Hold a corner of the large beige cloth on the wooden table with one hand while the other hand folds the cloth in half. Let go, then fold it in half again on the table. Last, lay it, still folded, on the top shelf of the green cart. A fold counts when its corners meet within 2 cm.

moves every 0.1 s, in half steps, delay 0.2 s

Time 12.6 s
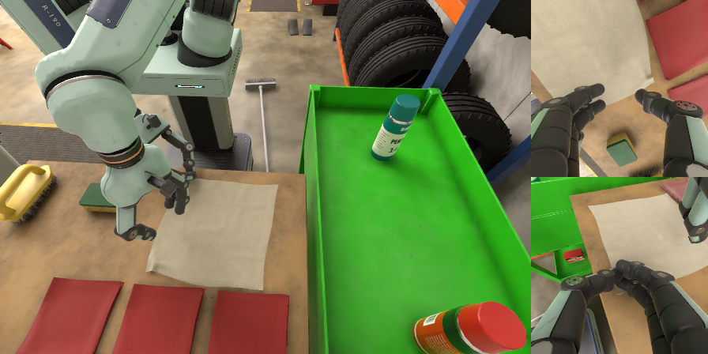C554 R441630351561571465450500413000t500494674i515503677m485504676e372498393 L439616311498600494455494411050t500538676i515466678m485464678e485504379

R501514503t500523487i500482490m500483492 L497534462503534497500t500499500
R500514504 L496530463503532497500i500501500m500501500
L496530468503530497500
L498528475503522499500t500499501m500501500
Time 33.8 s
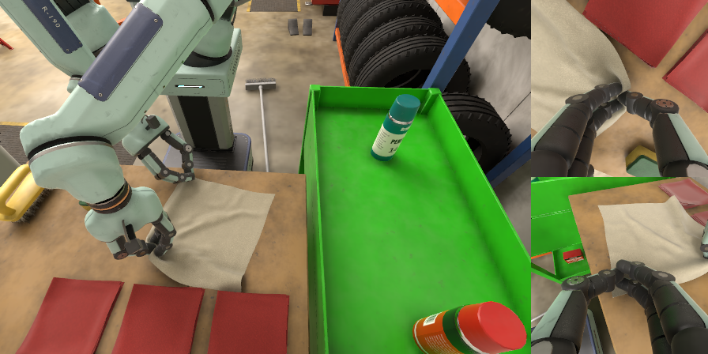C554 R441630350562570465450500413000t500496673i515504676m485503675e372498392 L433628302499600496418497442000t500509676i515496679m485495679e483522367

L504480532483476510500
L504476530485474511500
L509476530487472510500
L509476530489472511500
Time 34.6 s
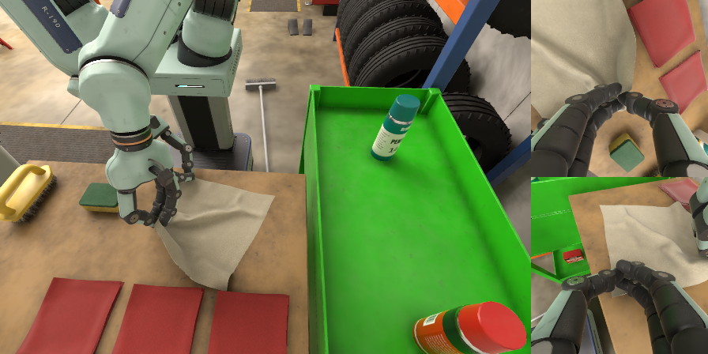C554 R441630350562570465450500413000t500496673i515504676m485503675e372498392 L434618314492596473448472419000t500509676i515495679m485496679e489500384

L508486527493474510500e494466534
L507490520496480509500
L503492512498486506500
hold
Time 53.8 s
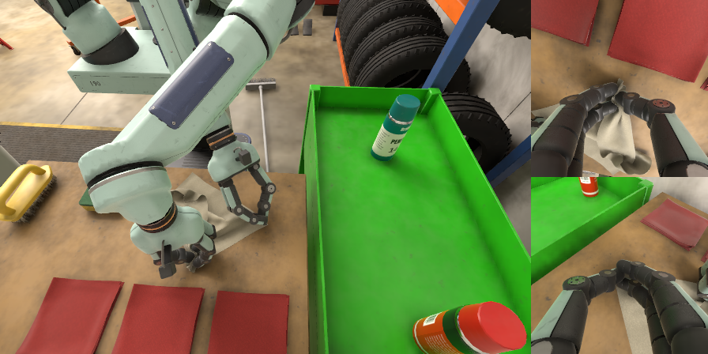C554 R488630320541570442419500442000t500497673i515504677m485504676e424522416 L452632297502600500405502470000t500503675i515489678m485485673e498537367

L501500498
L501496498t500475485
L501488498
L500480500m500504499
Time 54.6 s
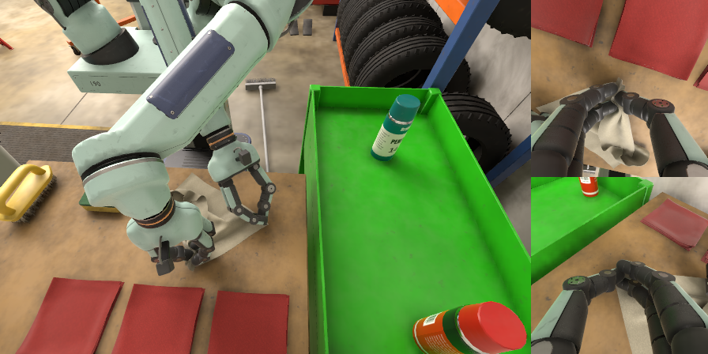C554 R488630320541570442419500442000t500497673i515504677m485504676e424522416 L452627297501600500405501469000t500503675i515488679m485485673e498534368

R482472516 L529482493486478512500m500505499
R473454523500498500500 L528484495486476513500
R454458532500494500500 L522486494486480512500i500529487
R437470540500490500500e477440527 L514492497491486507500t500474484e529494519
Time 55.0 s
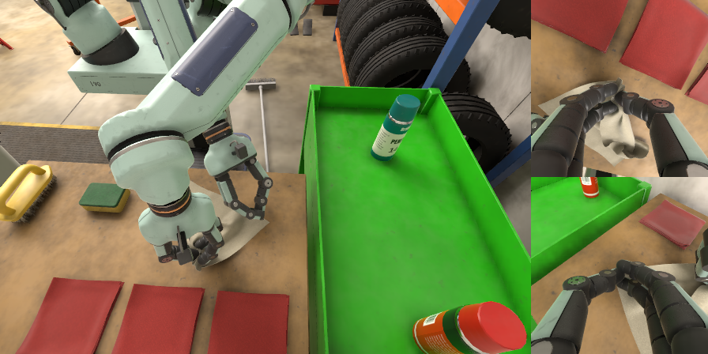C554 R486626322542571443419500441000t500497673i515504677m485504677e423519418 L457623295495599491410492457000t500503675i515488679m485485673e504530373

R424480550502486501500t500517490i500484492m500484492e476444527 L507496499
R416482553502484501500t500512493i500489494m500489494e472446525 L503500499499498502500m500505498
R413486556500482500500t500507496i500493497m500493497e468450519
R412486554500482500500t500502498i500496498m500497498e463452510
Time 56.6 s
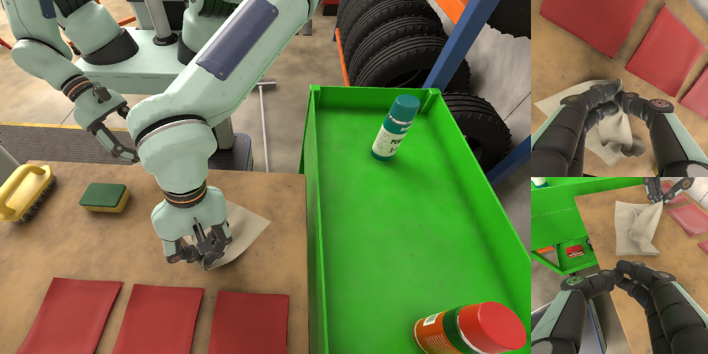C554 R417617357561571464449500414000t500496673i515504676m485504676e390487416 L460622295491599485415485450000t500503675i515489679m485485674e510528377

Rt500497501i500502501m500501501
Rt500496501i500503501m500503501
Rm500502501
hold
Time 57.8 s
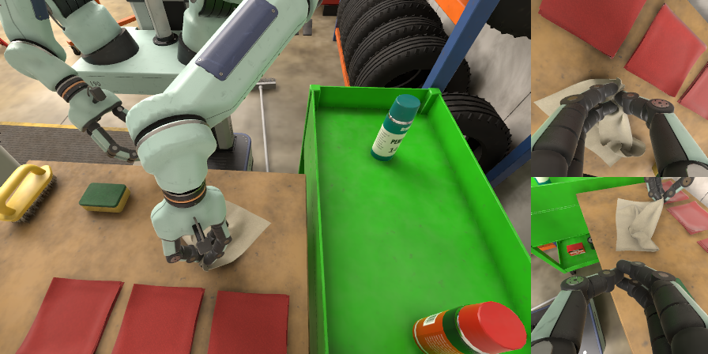C554 R414617358561571465451500413000t500496673i515504676m485504676e387486414 L459622295491599485415485450000t500503675i515489679m485485674e510528377

Rt500496501i500503501m500503501
hold
hold
Rt500499500i500499500m500499500
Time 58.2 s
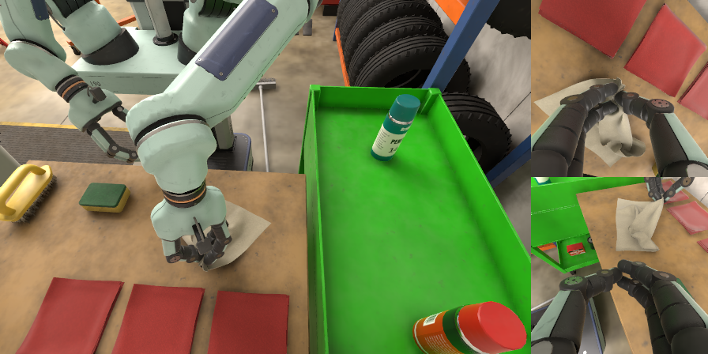C554 R414617358561571465451500413000t500492674i515506678m485506678e387486414 L459622295491599485415485450000t500503675i515489679m485485674e510528377

Rt500511495i500491496m500491496
Rt500521489i500483491m500483491
Rt500523487i500481490m500481490
Rt500516491i500487493m500487493
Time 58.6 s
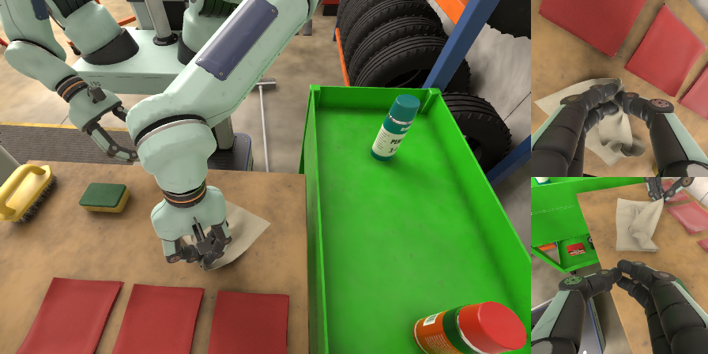C554 R414617358561571465451500413000t500494673i515505677m485505677e387486414 L459622295491599485415485450000t500503675i515489679m485485674e510528377

Rt500509495i500492496m500492496
Rt500504498i500497499m500497499
Rt500498501i500501501m500501501
Rt500495502i500503502m500503502
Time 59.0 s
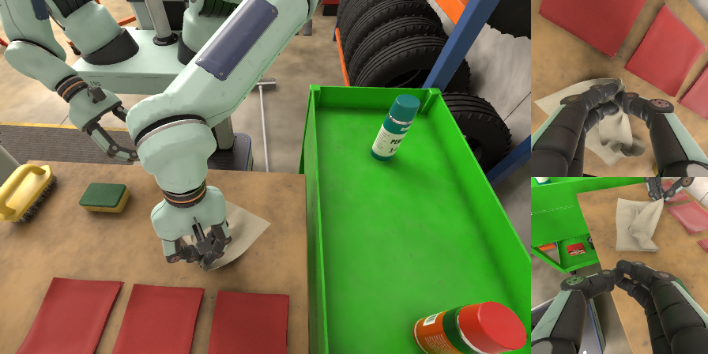C554 R414617358561571465451500413000t500496673i515504676m485504676e387486414 L459622295491599485415485450000t500503675i515489679m485485674e510528377

Ri500502501m500503501
Rm500502500
Rt500505498i500496498m500496498 Lt500474484
Rt500516492i500488494m500487494
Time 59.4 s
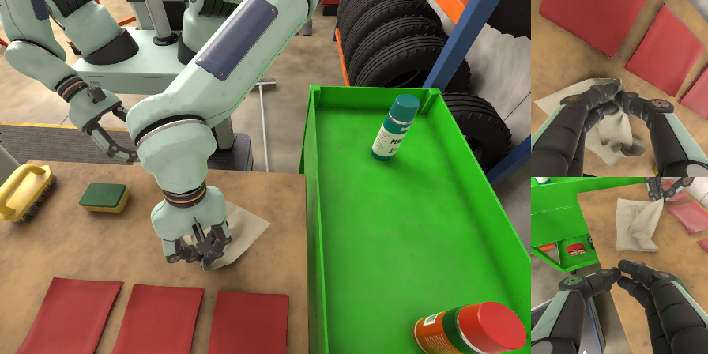C554 R414617358561571465451500413000t500491675i515507678m485507678e387486414 L459622295491599485415485450000t500503675i515489679m485485674e510528377

Rt500524486i500481490m500480490
Rt500519489i500484492m500484492
Rt500512493i500490495m500489495 Li500530487
Rt500507496i500494497m500494497
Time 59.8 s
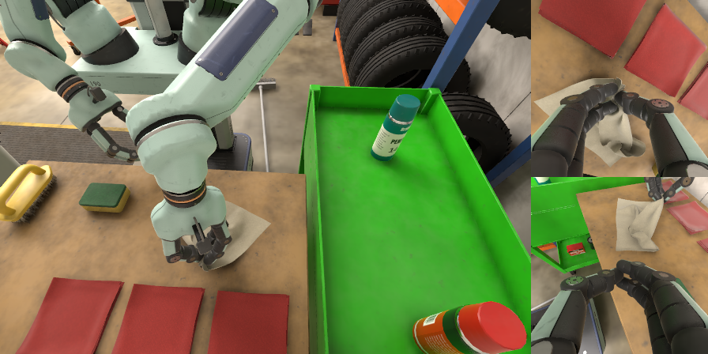C554 R414617358561571465451500413000t500496673i515504676m485504676e387486414 L459622295491599485415485450000t500503676i515489679m485485674e510528377

Rt500501499i500499499m500499499
Rt500496502i500504502m500504502
Ri500503501m500503501
Rt500497501i500502501m500502501
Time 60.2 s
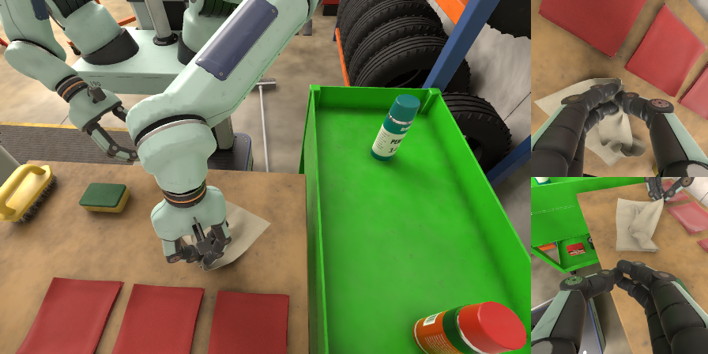C554 R414617358561571465451500413000t500494673i515505677m485505677e387486414 L459622295491599485415485450000t500503676i515489680m485485674e510528377

hold
Rt500510495i500492496m500492496
Rt500520490i500483492m500483492
Rt500523487i500481490m500481490
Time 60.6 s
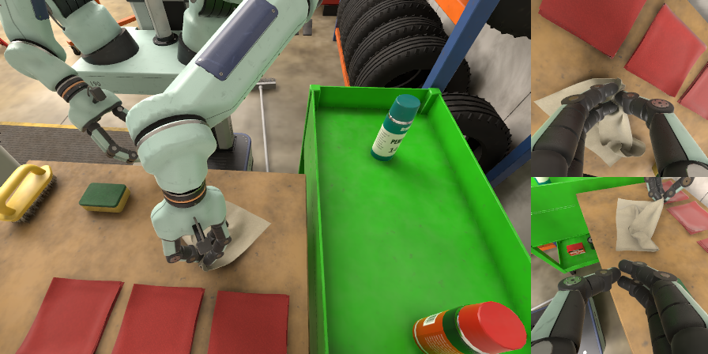C554 R414617358561571465451500413000t500491674i515507678m485507678e387486414 L459622295491599485415485450000t500503676i515489680m485485674e510528377

Rt500516492i500487494m500487494
Rt500509495i500492496m500492496
Rt500504498i500496499m500496499
Rt500498501i500501501m500501501
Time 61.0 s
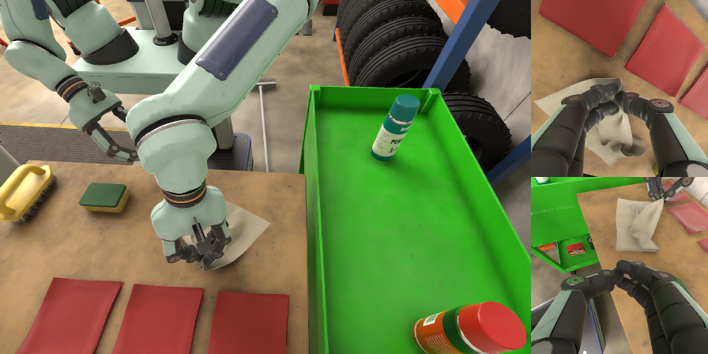C554 R414617358561571465451500413000t500496673i515504676m485504676e387486414 L459622295491599485415485450000t500503676i515489680m485485674e510528377

Rt500495501i500503501m500503501
Rt500496501
hold
Rt500505498i500496498m500496498
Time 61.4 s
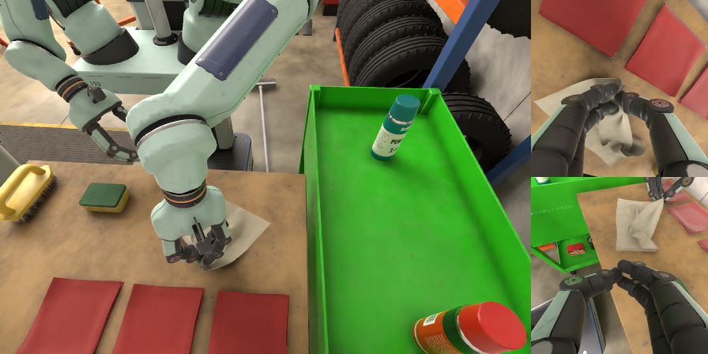C554 R414617358561571465451500413000t500492674i515506677m485506677e387486414 L459622295491599485415485450000t500503676i515489680m485485674e510528377

Rt500516493i500487494m500487494
Rt500524487i500480490m500480490
R502500496t500519490i500485493m500485493
R508502486t500512494i500490496m500490496
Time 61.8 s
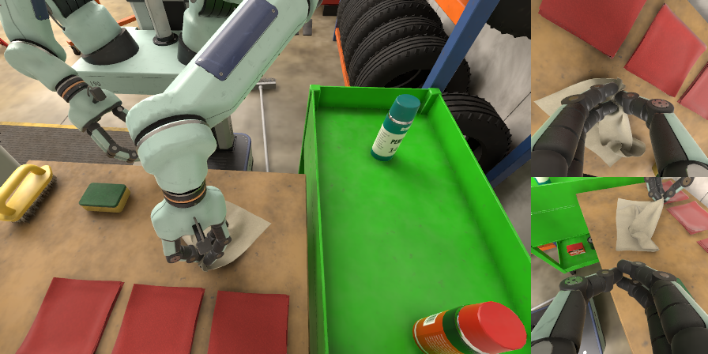C554 R414617358561571465451500413000t500494673i515505677m485505677e387486414 L459622295491599485415485450000t500503676i515489680m485485674e510528377

R518504468t500506497i500495498m500495498
R529508447t500500499i500499500m500499500
R537510433t500496501i500503501m500503501
R541510424
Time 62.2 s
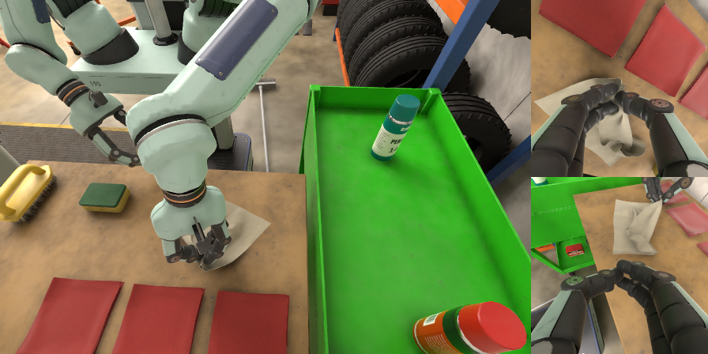C554 R416618355561571465451500413000t500495673i515505677m485505677e388488413 L459622295491599485415485450000t500503676i515489680m485485674e510528377

R542510422
R541512424
R541514430t500507497i500494497m500494497
R533520444t500517492i500486493m500486493
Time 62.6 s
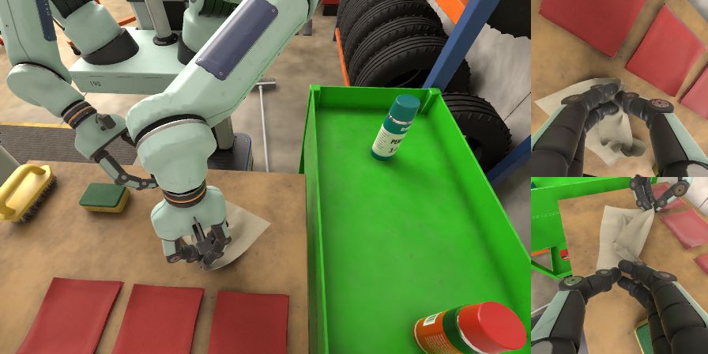C554 R425620339561571466451500413000t500492674i515507678m485507678e392494407 L459622295491599485415485450000t500503676i515489680m485485674e510528377

R525528463t500522488i500481491m500481491
R515534480t500515492i500487494m500487494
R508534492t500519489i500484492m500484492
R505528498t500521488i500482491m500482491
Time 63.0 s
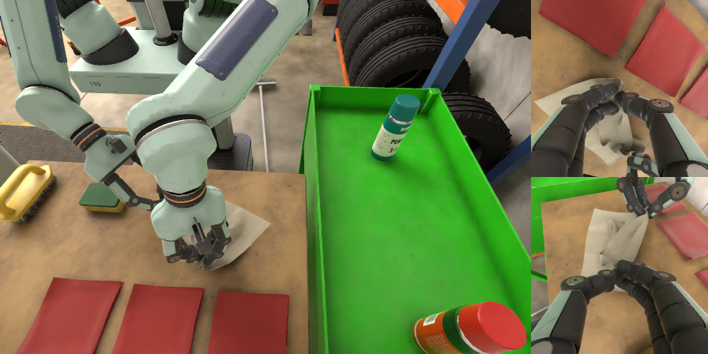C554 R432625327561571466451500413000t500496673i515504676m485504676e395502402 L459622295491599485415485450000t500503676i515489680m485485674e510528377

R503522499 L503498499500498500500
R500516500 L507498499500494500500
R499516502 L512498497499488502500
Rt500521488i500482490 L522498494500478504500
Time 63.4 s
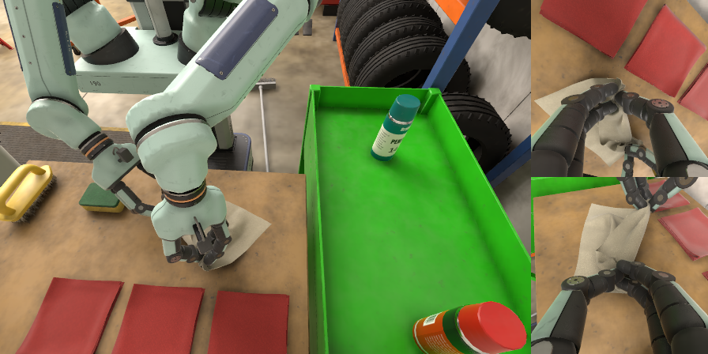C554 R433630326562570465451500413000t500496673i515504676m485503676e397507399 L460621295491599485415485449000t500503676i515489680m485485674e510528377

Ri500482491m500483492 L531496494499472506500
L535496493499468506500
L535496493502468505500m500506498
L534494493502470505500
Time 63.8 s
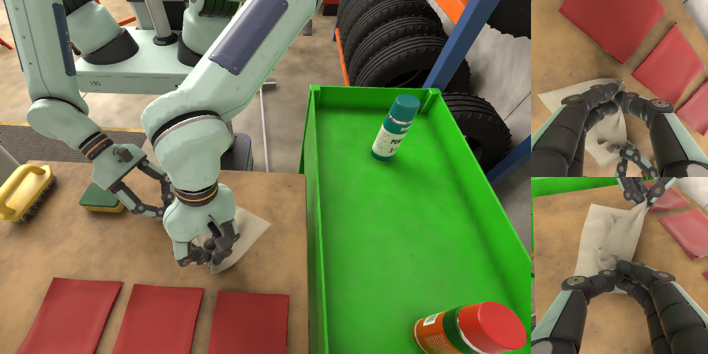C554 R433630326562570465451499413000t500496673i515504676m485503675e398507399 L465621294491598483425482436000t500503676i515489680m485485674e512527379

R498516504 L532494492500474504500
L527494494498480504500
L518496493499486502500i500530486
Rm500482491 L511496494
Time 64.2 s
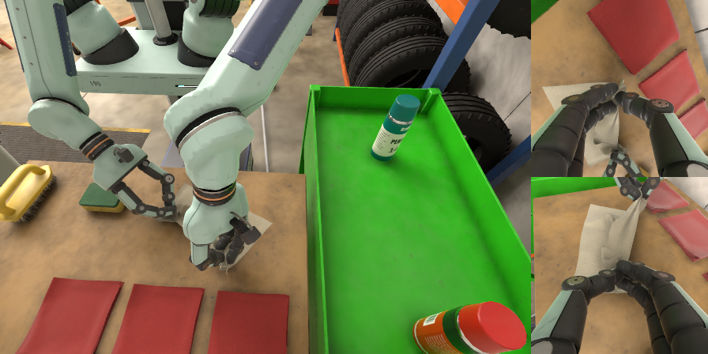C554 R434630325562570464451499413000t500497673i515504677m485503676e398507399 L470620293490598482441480422000t500503676i515489680m485485674e513525381

hold
hold
hold
hold
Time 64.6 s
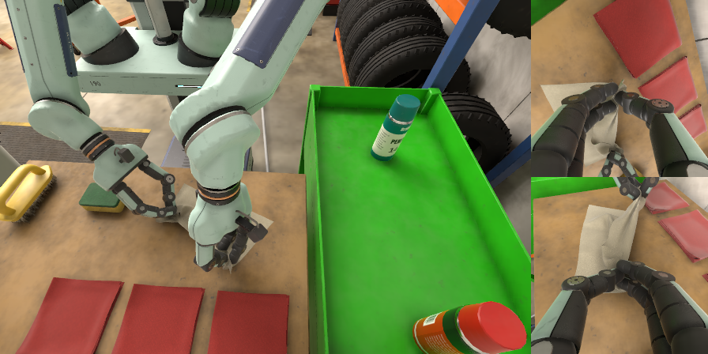C554 R434630325562570464451499413000t500497673i515504677m485504676e398507399 L471620293490598482445479419000t500503676i515489680m485484674e514524382

hold
hold
hold
hold
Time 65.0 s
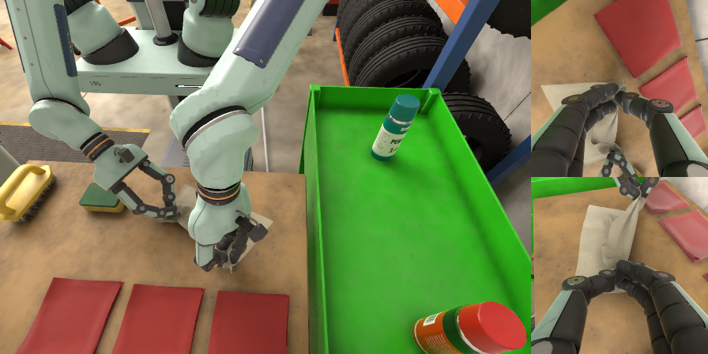C554 R434630325562570464451499413000t500497673i515504677m485504676e398507399 L471620293490598482445479419000t500503676i515489680m485484674e514524382

hold
hold
hold
hold
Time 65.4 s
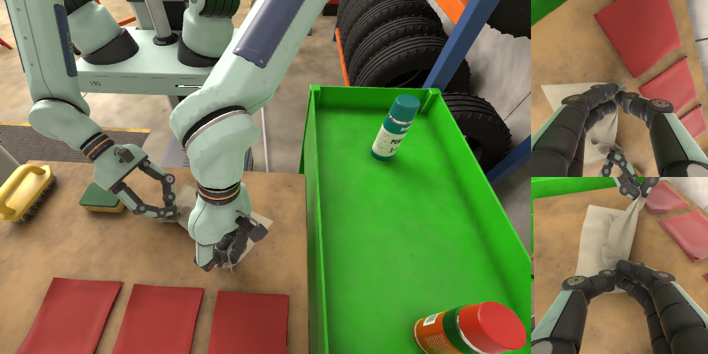C554 R434630325562570464451499413000t500497673i515504677m485504676e398507399 L471620293490598482445479419000t500503676i515489680m485484674e514524382

hold
hold
hold
hold
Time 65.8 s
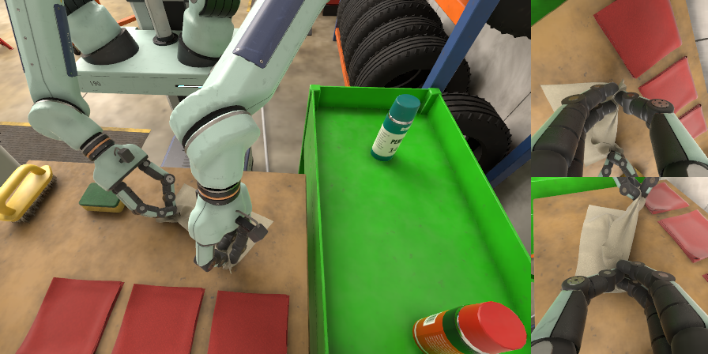C554 R434630325562570464451499413000t500497673i515504677m485503676e398507399 L471620293490598482445479419000t500503676i515489680m485484674e514524382

hold
hold
hold
hold
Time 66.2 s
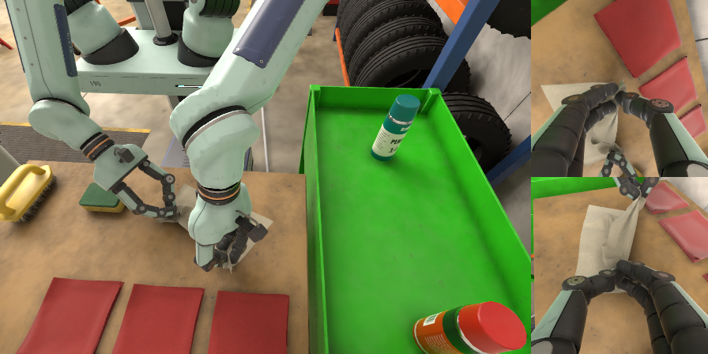C554 R434630325562570464451499413000t500497673i515504677m485503676e398507399 L471620293490598482445479419000t500503676i515489680m485484674e514524382

hold
hold
hold
hold
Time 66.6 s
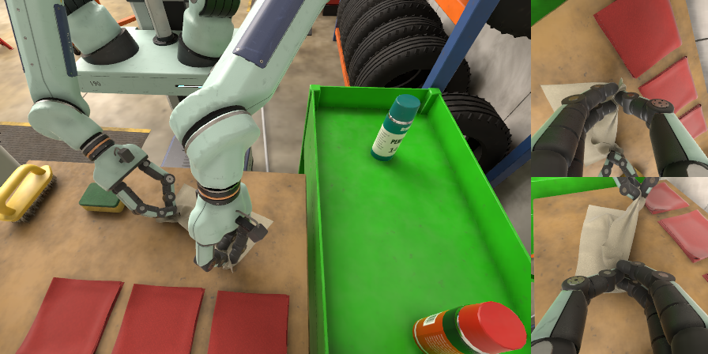C554 R434630325562570464451499413000t500497673i515504677m485503676e398507399 L471620293490598482445479419000t500503676i515489680m485484674e514524382

hold
hold
hold
hold
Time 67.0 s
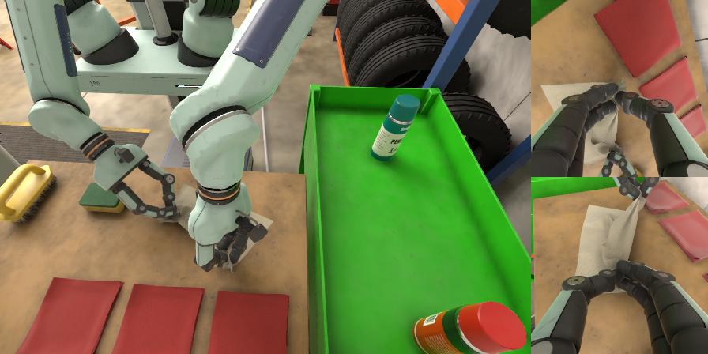C554 R434630325562570464451499413000t500497673i515504677m485503676e398507399 L471620293490598482445479419000t500503676i515489680m485484674e514524382

hold
hold
hold
hold
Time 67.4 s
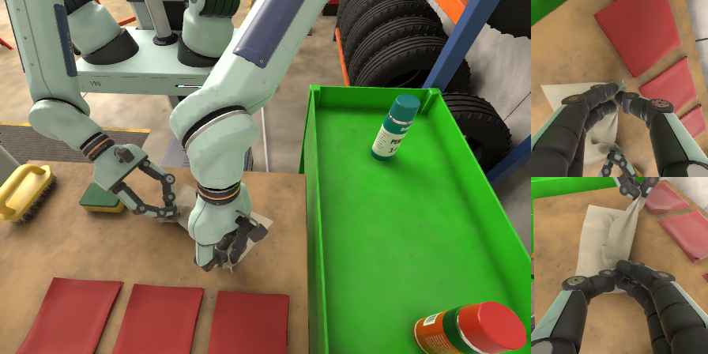C554 R434630325562570464451499413000t500497673i515504677m485503676e398507399 L471620293490598482445479419000t500503676i515489680m485484674e514524382

hold
hold
hold
hold
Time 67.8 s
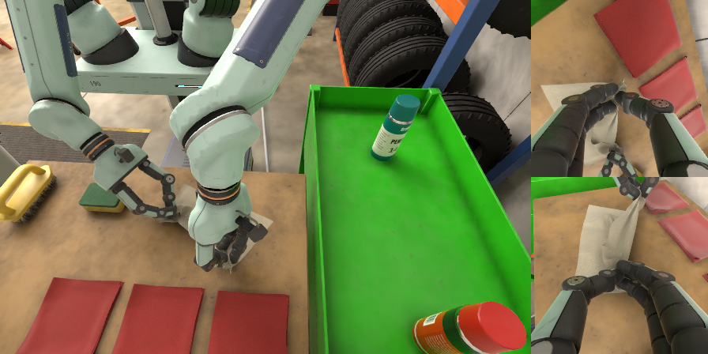C554 R434630325562570464451499413000t500497673i515504677m485503676e398507399 L471620293490598482445479419000t500503676i515489680m485484674e514524382

hold
hold
hold
hold
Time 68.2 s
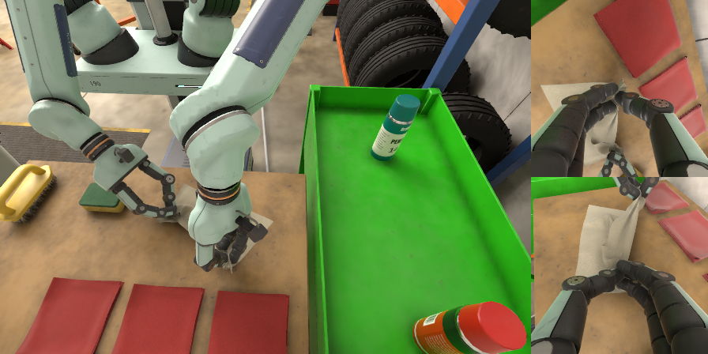C554 R434630325562570464451499413000t500497673i515504677m485503676e398507399 L471620293490598482445479419000t500503676i515489680m485484674e514524382

hold
hold
hold
R493508506 L505498498
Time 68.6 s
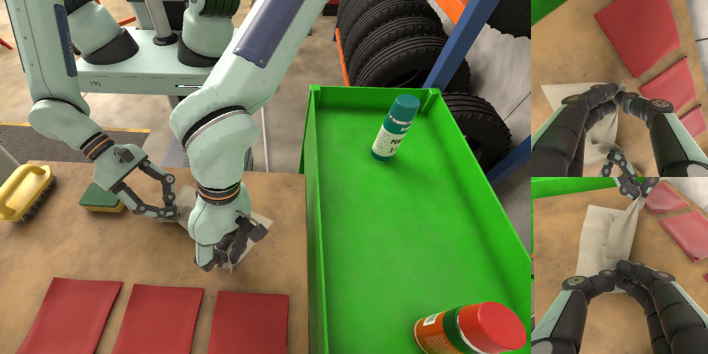C554 R434630325562570464451499413000t500497673i515504677m485503676e398507399 L471620293490598482445479419000t500503676i515489680m485484674e514524382

R493500506 L502498501
R495482507 L496498505
R499466506 L487500510
R508464517t500521488 L487498510
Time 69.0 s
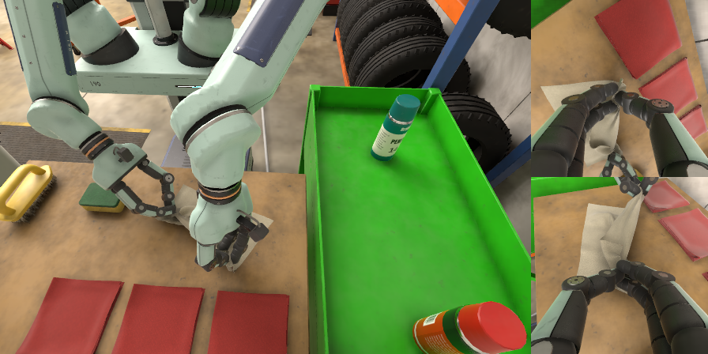C554 R433629326561571465451499413000t500497673i515504677m485504676e397507399 L472620293491598482445479419000t500503676i515489680m485485674e514523382

R517476531 L491498507
R530494548
R535510561i500481490
R532518557 L499502502
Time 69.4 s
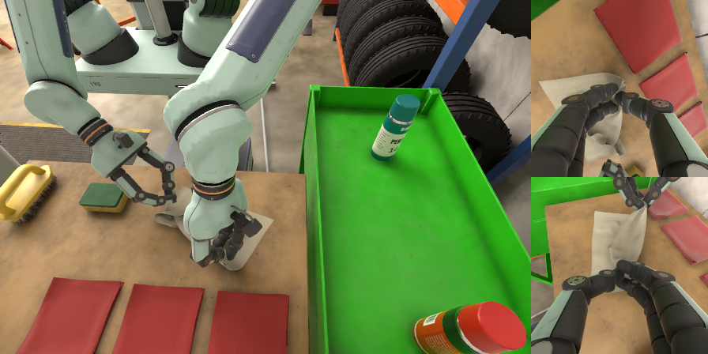C554 R436623331561571465451500413000t500497673i515504677m485504676e397501404 L470619295491598481444479420000t500503676i515489680m485486674e513522383

R523520543t500519489i500483491m500483491
R512522523t500513493i500488494m500488494
R505522509t500507496i500492497m500493497
R502520501t500502499i500497499m500498499
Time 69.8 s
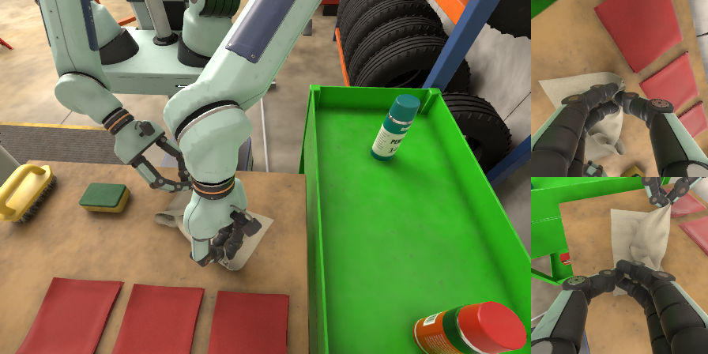C554 R442627341561571465451500413000t500497673i515504677m485504676e403501410 L469620295491598482444479420000t500503676i515489680m485486674e513522383

R500520500t500496501i500502500m500502501
R500516500t500497501i500501500 L500500496
R499516502t500507497i500493497m500495498 L498504490
Rt500518491i500485493m500487494 L497508481503502499500
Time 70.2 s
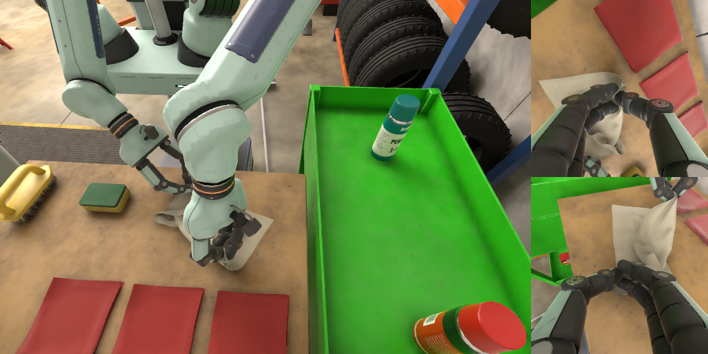C554 R442630341562570465451500413000t500494674i515506677m485504676e406504410 L469620295491598481444479420000t500503676i515489680m485486674e513522383

Rt500523487i500481490m500483491 L498510475503502497500
L497510472503502497500
Rm500483492 L497510472503502497500
Rt500521488i500481490m500482492 L496510470503502497500
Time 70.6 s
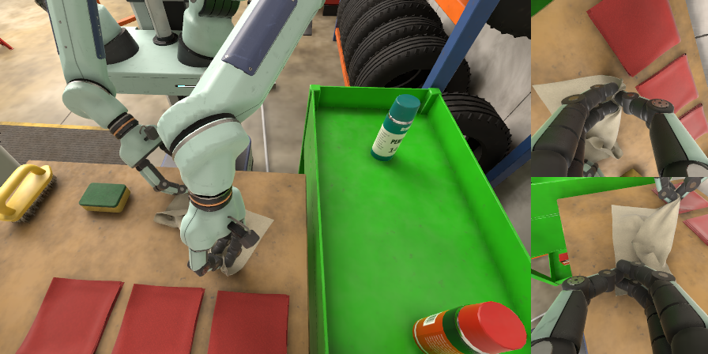C554 R442630341562570464451499413000t500497673i515504677m485503675e406504409 L469621291491598483443481420000t500503676i515489680m485486674e511525380

L496510470
L496510470503502497500
L498508473
L497508481
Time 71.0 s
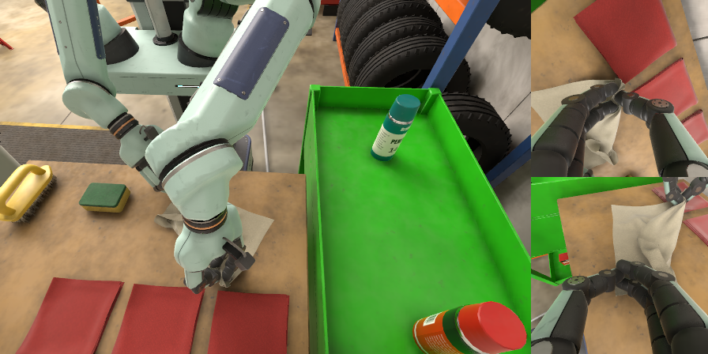C554 R442630341562570464451499413000t500497673i515504677m485503675e406504409 L468623285493599486442484420000t500503676i515489680m485486674e506530374

L498506488501500498500
R500516504
L500500496
hold
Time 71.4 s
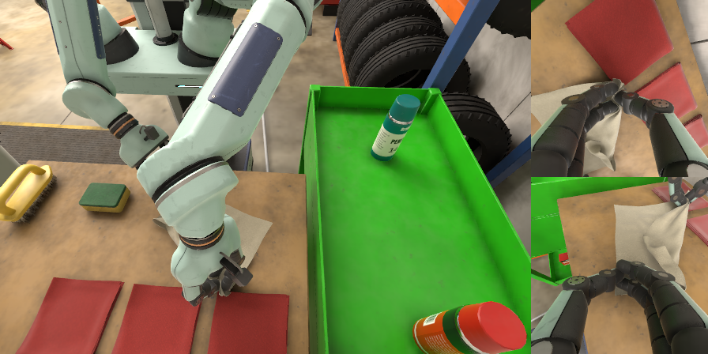C554 R442630341562570464451499413000t500497673i515504677m485503676e406504409 L468625281494599488441486420000t500503676i515489680m485486674e503534371

L501500498
hold
hold
hold
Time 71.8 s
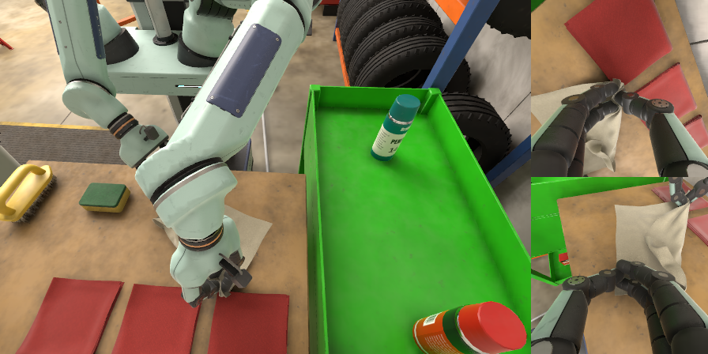C554 R442630341562570464451499413000t500497673i515504677m485503675e406504409 L468625281494599487441486420000t500503676i515489680m485486674e502534370

hold
hold
hold
hold
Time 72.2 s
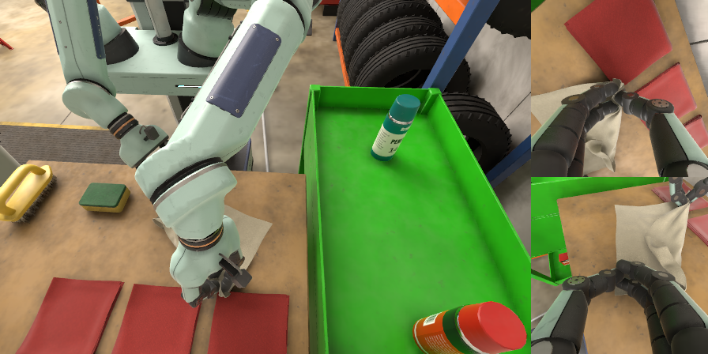C554 R442630341562570464451499413000t500497673i515504677m485503675e406504409 L468625281494599487441486420000t500503676i515489680m485486674e502534370

hold
hold
hold
hold
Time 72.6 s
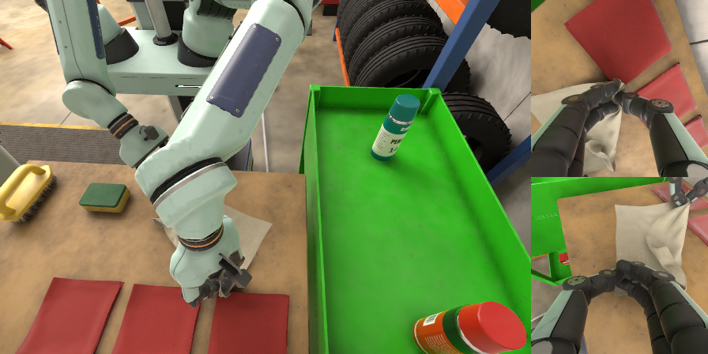C554 R442630341562570464451499413000t500497673i515504677m485503675e406504409 L468625281494599487441486420000t500503676i515489680m485486674e502534370

hold
hold
hold
hold
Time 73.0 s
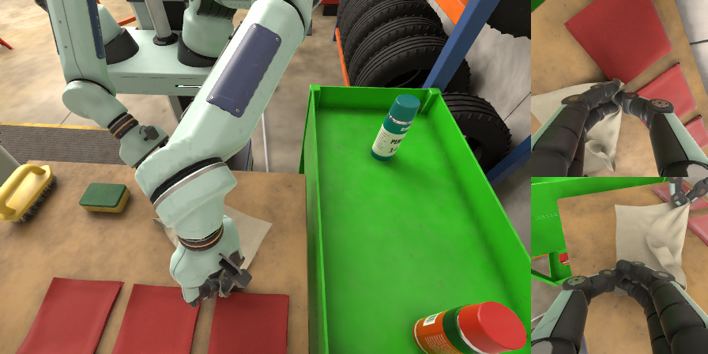C554 R442630341562570464451499413000t500497673i515504677m485503675e406504409 L468624281494599487441486420000t500503676i515489680m485486674e502534370

hold
hold
hold
hold
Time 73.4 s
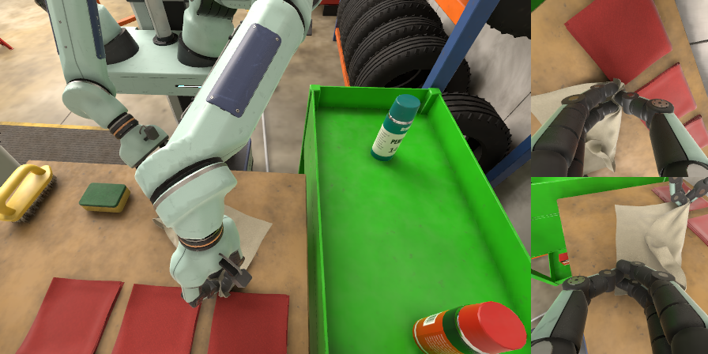C554 R442630341562570464451499413000t500497673i515504677m485503675e406504409 L468624281494599487441486420000t500503676i515489680m485486674e502534370

hold
hold
hold
hold
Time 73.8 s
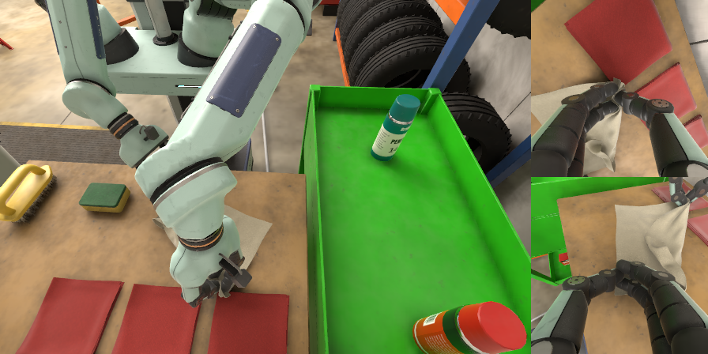C554 R442630341562570464451499413000t500497673i515504677m485503675e406504409 L468624281494599487441486420000t500503676i515489680m485486674e502534370

hold
hold
hold
hold
